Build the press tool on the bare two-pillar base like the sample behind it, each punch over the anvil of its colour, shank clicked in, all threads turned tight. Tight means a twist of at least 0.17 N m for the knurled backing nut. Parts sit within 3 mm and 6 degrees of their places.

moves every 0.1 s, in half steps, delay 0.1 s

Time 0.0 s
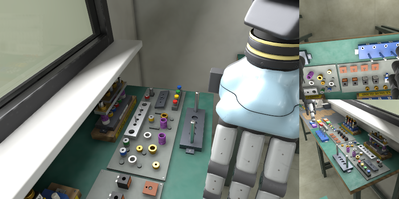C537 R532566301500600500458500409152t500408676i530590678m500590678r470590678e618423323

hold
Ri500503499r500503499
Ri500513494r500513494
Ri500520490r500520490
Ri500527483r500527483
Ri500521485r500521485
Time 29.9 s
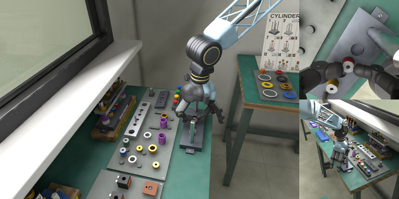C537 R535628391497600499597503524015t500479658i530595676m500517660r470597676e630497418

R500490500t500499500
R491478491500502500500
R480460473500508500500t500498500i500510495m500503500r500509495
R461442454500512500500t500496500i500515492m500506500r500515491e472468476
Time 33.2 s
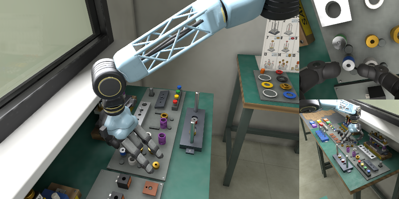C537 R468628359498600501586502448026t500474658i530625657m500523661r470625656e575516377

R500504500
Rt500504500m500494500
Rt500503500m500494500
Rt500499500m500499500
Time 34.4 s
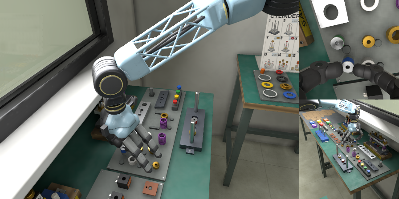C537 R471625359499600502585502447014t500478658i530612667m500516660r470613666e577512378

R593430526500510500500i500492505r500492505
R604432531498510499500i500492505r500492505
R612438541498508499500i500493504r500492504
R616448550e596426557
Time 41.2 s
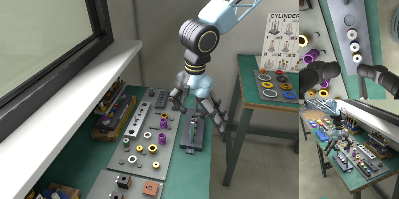C537 R527612381497600501584503446025t500474658i530616664m500523661r470618662e622480407

R430466462501518498500
R422490460501516498500
R415510460500516500500e427538467
R406530467500512500500
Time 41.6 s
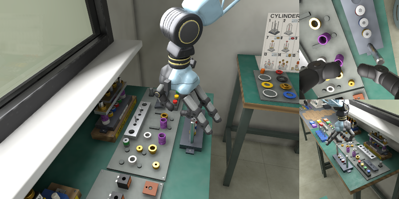C537 R513604374498600501577502436025t500475658i530625657m500523661r470624657e612478399

R401542473500508500500
R399552481
R398558487
R402558497501498503500e426590460
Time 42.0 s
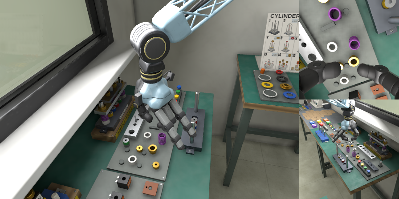C537 R494612369500600501573501432025t500475658i530625657m500523661r470624657e595492392

R406554501501496503500
R419544506501494503500
R433532507
R459520505
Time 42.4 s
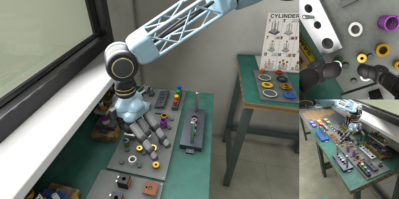C537 R475622369500600500574500433025t500475658i530624657m500523661r470624657e581509383

R480510503504498502500
hold
hold
hold
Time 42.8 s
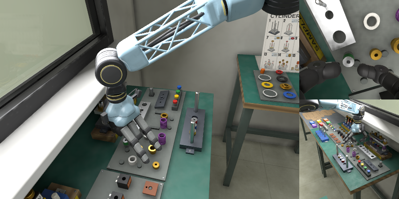C537 R470625369500600502575501434025t500475658i530624657m500523661r470624657e577514379

hold
hold
R500506500499500502500
R502512501
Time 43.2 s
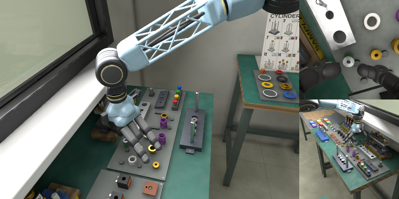C537 R470625369499600502575502434025t500475658i530624657m500523661r470624657e577514379

R502516501
R500516500
R500512500
R499510502t500502500m500498499
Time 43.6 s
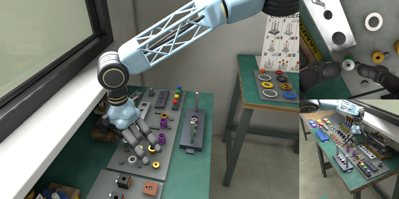C537 R470628369498600501575502434025t500475658i530624657m500523661r470624657e577515380

Rt500505500m500494499
R500504500
Rt500504500m500495500
Rt500503500m500495500
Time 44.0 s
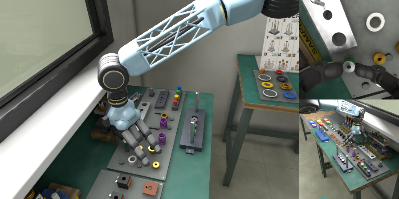C537 R470629370498600501575502434016t500479658i530624657m500518660r470624657e577516379

Rt500503500m500495500
Rt500500499m500498499
Rt500503497i500498502m500494496r500496504
R500498500t500506496i500494505m500489494r500493506
R500488500t500507496i500491507m500487493r500493506
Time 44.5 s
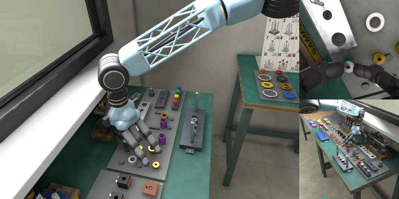C537 R470629370498600501575502434014t500479658i530623658m500516660r470623659e577516379

R511474501t500509495i500492506m500486493r500492506
R528460506498496499500i500492506r500492506e528468529
R546450520498494499500i500492505r500492506
R558450540498494499500i500492505r500492505
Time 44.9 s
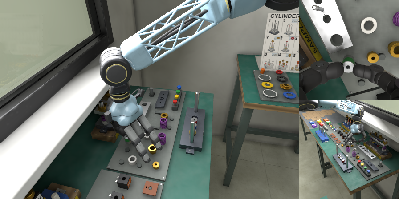C537 R473624370499600501576502435013t500479658i530613666m500516660r470613667e579512382

R564456558500494500500i500492505r500493505
R572468573500492500500i500492505r500494503
R578478586498494499500i500492505r500496502e574470565
R585488590498496499500e580476566
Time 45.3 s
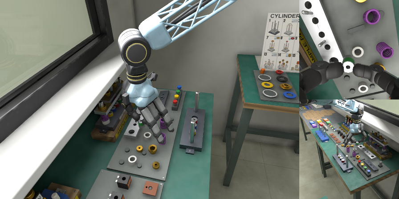C537 R486616382498600501579503439013t500479658i530603673m500516660r470604673e591502392

R594498583i500496502r500496502e582476563
R600504571e580468553
R607510551e583466548
R613518534499504497500i500499500r500497501e580468541
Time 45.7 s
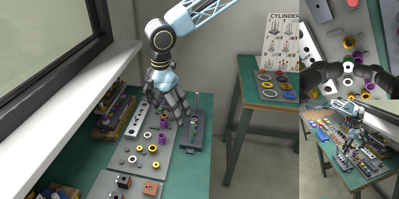C537 R505616398498600501580502440013t500479658i530597676m500516660r470600674e608496405

R612522516499506497500e575468534
R606524501498508499500i500498500r500497501e566468525
R593524489500508500500i500498501r500497501e555470516
R579522484500508500500
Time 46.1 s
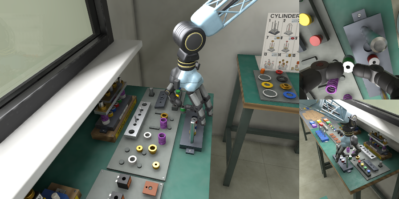C537 R527621400498600500577502437013t500479658i530595676m500516660r470597675e623489411

R553516486499506497500
R524512493
R505506498
hold
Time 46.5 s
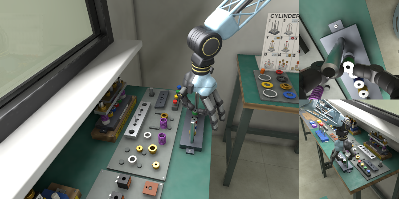C537 R537624398498600501575502434013t500479658i530595677m500516660r470595676e629485413

R500500500
hold
hold
Rt500511494m500484492
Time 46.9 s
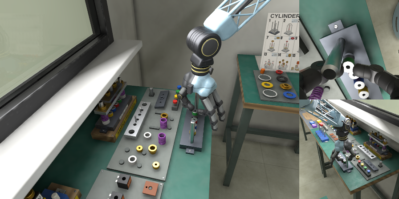C537 R536624398499600501575501434013t500479658i530595677m500516660r470595676e628486413

R501500498501500503500t500513493m500480489
R501504498502500505500t500514492m500480488
R503508499t500515492m500479488
R500510500
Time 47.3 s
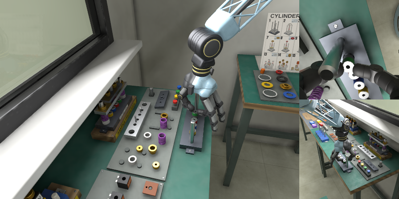C537 R537625398497600501575503434013t500479659i530595677m500516660r470595676e629485413

R500512500
R500512500
R500510500
R500512500
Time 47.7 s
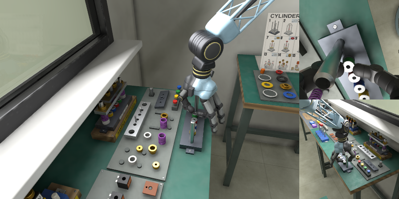C537 R537627398497600501575503434013t500480659i530595677m500516661r470595676e628486413

R501516498
R501518498
R501520498
R501522498
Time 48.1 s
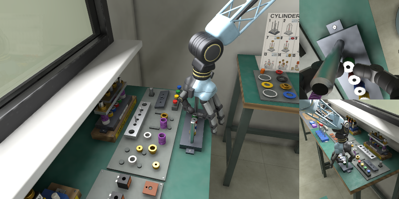C537 R537628398496600501575504434013t500480659i530595677m500516660r470595676e628487413

R503526499
R503528499
R503532499
R499502502500500500500
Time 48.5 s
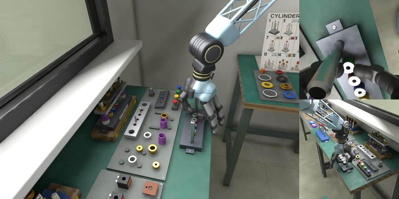C537 R537629398496600502575504434014t500479658i530595677m500517659r470595676e627487413

R500500500
hold
hold
Rm500477487
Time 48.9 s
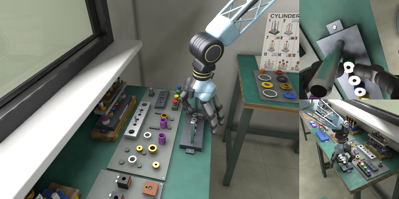C537 R537629398496600502575504434013t500480659i530595677m500517660r470595676e627487413

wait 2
R503502499
R503498499
R503496499
hold
R500498500
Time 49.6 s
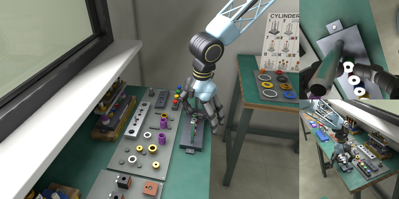C537 R537628398496600502575504434013t500480659i530595677m500516661r470595676e628486413

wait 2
R502500501499484497500
R501502503499468497500
R501504503499458497500
R499504502500458500500e511518513
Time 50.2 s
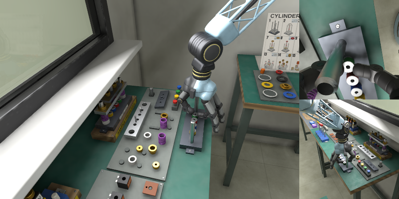C537 R537628398497600501584503445013t500480659i530595677m500516661r470595676e628487413

R499504502500458500500
R502504501500460500500
R502504501500468500500
R499504502500478500500
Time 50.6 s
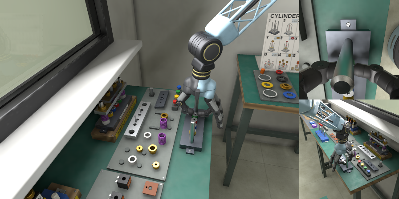C537 R537628398497600500595503470013t500480659i530595677m500516661r470595676e630490415

R499504502500484500500e505512507
R500504500500486500500
R500504500500486500500
R500504500500484500500
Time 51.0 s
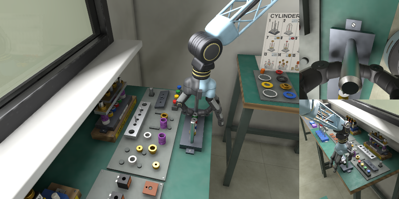C537 R537628398497600500598503481013t500480659i530595677m500516661r470595676e631492416

R500504500500474500500
R499504502500464500500
R499504502500460500500e510518510
R500504500500462500500
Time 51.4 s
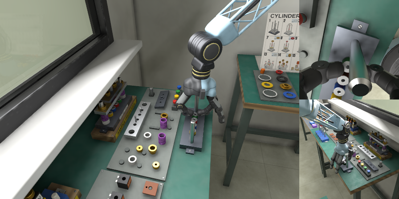C537 R537628398497600499600503501013t500480659i530595677m500516661r470595676e631493417

R502502501500474500500
hold
hold
hold
